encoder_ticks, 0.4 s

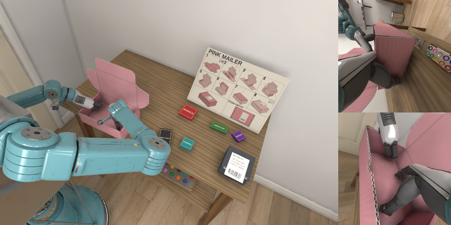R joints 60 44 -85 106 43 -42 25, 454 -108 16, 2 1 -100, 68 73 3, 96, tips 16 -7 122, 21 106 124, 4 106 125. L joints 19 17 -39 105 26 -50 -60, 478 35 22, 66 2 -75, -5 100 -1, 5, tips 11 -36 123, 20 -55 124, 4 -57 124. Torso joints 320. Base. Camera -13 -574 841, 60 24 -76, 46 -88 8
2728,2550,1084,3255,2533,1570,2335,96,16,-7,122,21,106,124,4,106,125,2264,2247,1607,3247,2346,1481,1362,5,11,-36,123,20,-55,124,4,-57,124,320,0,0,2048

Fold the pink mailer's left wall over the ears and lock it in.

2722,2545,1075,3241,2540,1571,2329,96,19,-8,122,21,106,124,5,101,127,2267,2245,1606,3245,2346,1481,1362,0,16,-49,119,21,-50,122,4,-56,123,319,0,0,2048
